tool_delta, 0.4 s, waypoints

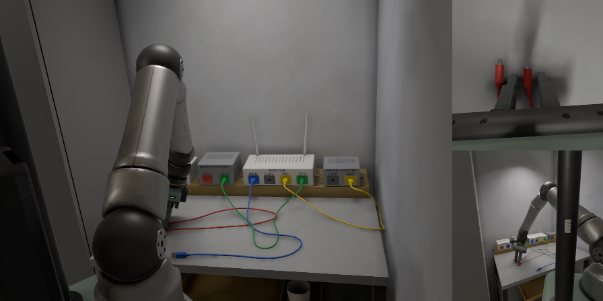R -243 604 1120, -34 94 -4, -11 0 99, 28. Base. Camera 621, -3 34 94, 100 10 0

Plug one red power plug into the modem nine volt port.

R500500500499500500472 B500501500
